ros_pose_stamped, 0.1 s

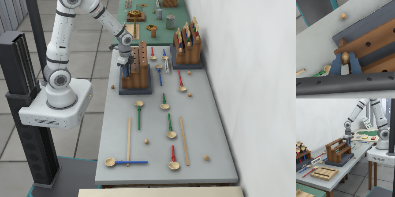R 358 231 979, 0 0 -100, 24 97 0, 18. Base. Camera 722 -1274 1969, -12 79 -60, 99 16 0
pose: {position: {x: 0.3576, y: 0.2309, z: 0.9793}, orientation: {x: -0.121, y: -0.993, z: 0.000, w: 0.002}}
gripper: {position: 0.0181}
base: {forward: 0.0000, left: 0.0000, turn_left: 0.000}

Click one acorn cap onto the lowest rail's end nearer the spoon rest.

pose: {position: {x: 0.3567, y: 0.2309, z: 0.9790}, orientation: {x: -0.121, y: -0.993, z: 0.001, w: 0.002}}
gripper: {position: 0.0291}
base: {forward: 0.0002, left: 0.0000, turn_left: 0.000}
